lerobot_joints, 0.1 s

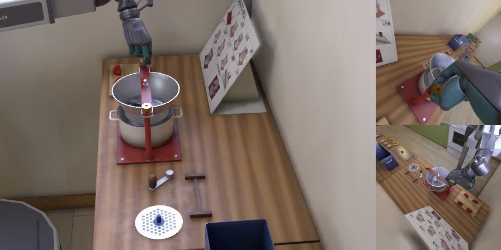R joints -10 91 113 -37 -88 88, 679 3 202, 3 0 -100, 23 -97 0, 19, tips 15 30 121, 24 61 123, 7 66 122, -8 29 64, -17 31 56. Torso joints 693. Base. Camera 461 -1678 1142, 17 80 -58, 98 -21 0
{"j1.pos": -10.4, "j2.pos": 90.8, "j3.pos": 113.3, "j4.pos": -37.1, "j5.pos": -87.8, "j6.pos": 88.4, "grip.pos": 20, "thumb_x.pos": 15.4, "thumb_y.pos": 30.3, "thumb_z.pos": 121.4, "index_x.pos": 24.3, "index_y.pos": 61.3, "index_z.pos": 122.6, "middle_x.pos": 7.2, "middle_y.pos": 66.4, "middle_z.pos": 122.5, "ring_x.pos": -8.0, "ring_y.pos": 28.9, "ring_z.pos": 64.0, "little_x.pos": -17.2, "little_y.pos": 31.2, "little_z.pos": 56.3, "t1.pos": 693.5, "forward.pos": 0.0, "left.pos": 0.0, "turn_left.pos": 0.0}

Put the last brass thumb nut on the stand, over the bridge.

{"j1.pos": -10.3, "j2.pos": 90.7, "j3.pos": 166.4, "j4.pos": -34.8, "j5.pos": -104.3, "j6.pos": 109.9, "grip.pos": 6, "thumb_x.pos": 15.0, "thumb_y.pos": 33.8, "thumb_z.pos": 120.4, "index_x.pos": 24.3, "index_y.pos": 59.3, "index_z.pos": 122.1, "middle_x.pos": 6.6, "middle_y.pos": 64.9, "middle_z.pos": 122.0, "ring_x.pos": -8.2, "ring_y.pos": 28.9, "ring_z.pos": 64.0, "little_x.pos": -16.4, "little_y.pos": 31.4, "little_z.pos": 56.9, "t1.pos": 693.5, "forward.pos": 0.1, "left.pos": 0.1, "turn_left.pos": 0.0}
